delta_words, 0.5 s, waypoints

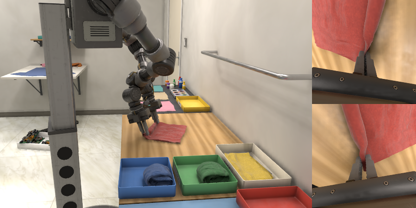R -48 513 1239, 33 94 -11, 89 -35 -29, 11. L 9 513 1416, 33 94 -11, -89 34 30, 2. Base. Camera 537, 0 28 96, 100 -1 0

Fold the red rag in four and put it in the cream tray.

R up 3 tipaway 0 open 19 L up 1 near 1 tipaway 0 open 28 B500500500
